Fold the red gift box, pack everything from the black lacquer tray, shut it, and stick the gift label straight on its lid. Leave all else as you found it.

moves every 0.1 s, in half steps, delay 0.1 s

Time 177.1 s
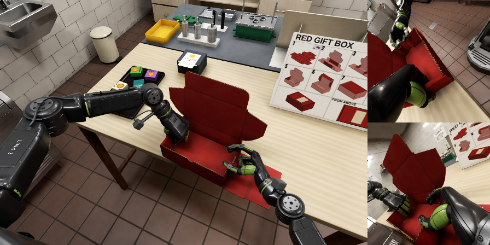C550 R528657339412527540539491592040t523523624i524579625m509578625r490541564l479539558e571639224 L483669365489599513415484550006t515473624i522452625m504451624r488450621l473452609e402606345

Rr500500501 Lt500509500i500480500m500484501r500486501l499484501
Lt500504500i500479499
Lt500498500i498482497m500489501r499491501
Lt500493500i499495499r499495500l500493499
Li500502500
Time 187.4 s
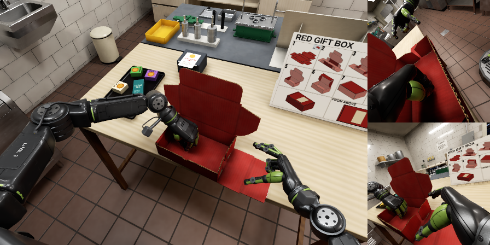C550 R543647327424547545537475589096t515488623i524605625m506606626r490541566l478539559e578621210 L494671359500600501409500541000t514457623i521452625m504453623r487449622l473447609e404611344

R511506482511488466500
R509504482514488467500
R509504482514488467500
R509506482514488467500
R509504481514488467500
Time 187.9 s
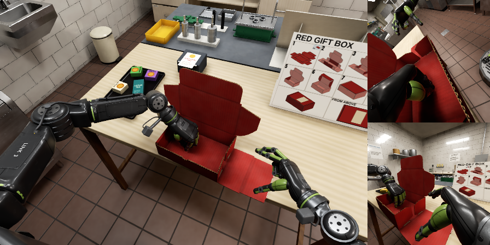C550 R547649322436564544516456588096t515488623i524605625m506606626r490541566l478539559e577622206 L494671359500600501409500540000t514456623i522452625m504453623r487449622l473447609e404611344

R509506481512488468500
R509506482511486466500
R509506482514486467500
R509504481514488467500
R509506481514488467500
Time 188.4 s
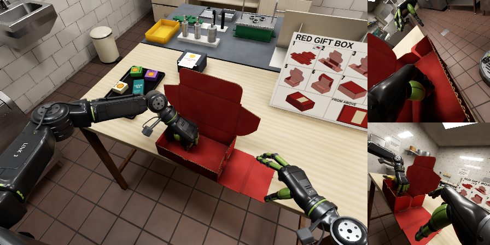C550 R550651317453575546490444582096t515488623i524605625m506606626r490541566l478539559e577622202 L494671359500600501409500540000t514456623i522452625m504453623r487449622l473447609e404611344

R509506481514488467500
R509506481512488468500
R508506483511490471500
R505504491507494481500
hold
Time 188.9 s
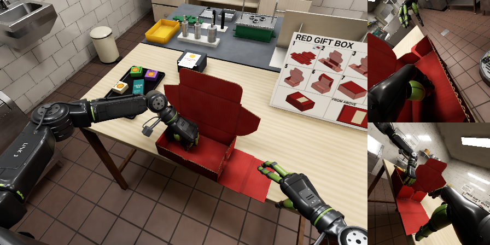C550 R554653312471581552465441572096t515488623i524605625m506606626r490541566l478539559e576620197 L494671359500600501409500540000t514456623i522452625m504453623r487449622l473447609e404611344

R498498501 Lt505472485
R498498501
hold
hold
R499498503
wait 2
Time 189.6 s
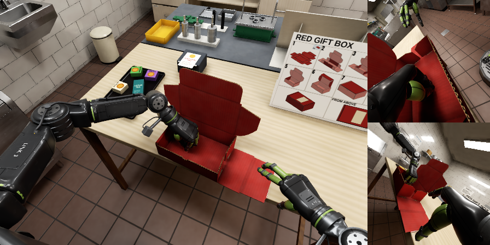C550 R554653312473581552462441571096t515488623i524605625m506606626r490541566l478539559e576620197 L494671359500600501409500540000t514456623i522453625m504453623r487449622l473447609e404611344

hold
Rt507504501i500504498m500501500
Rt537527501i501512495m500510498r500497507l500500502
Rt558557487i502528484m500523494r498509536l499501519
Rt552582467i503536475m499536484r494552554l492526542
Rt513588453i502527477m498531483r493597530l482569533
Rt485565462i501516484m499520487r494595497l483578510
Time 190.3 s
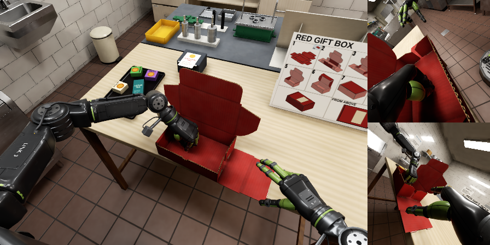C550 R554653312473581552462441572077t572538613i525629611m506629620r488548602l478540580e576620197 L494671359500600501409500540000t514456623i522453625m504453623r487449622l473447609e404611344

Rt481533480i500503496m499508493r499549485l486555489
Rt488510495i501502498m500502498r500512491l495522486
Rt496496507i501492509m500471516r501489508l498505495
Rt491489514i502483514m500416511r503448516l503477512
Rt483483516i502474519m501395471r506407489l513432506
